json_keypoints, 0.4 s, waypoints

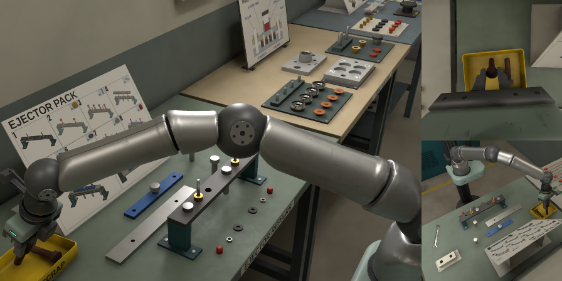R 745 359 74, 44 3 -90, 8 -100 0, 25. Camera 11 841 795, 44 -74 -50, -86 -52 1
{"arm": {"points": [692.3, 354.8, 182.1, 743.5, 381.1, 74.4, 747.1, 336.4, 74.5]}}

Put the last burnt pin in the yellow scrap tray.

{"arm": {"points": [666.1, 352.8, 151.5, 717.5, 366.5, 43.5, 719.1, 346.6, 43.6]}}
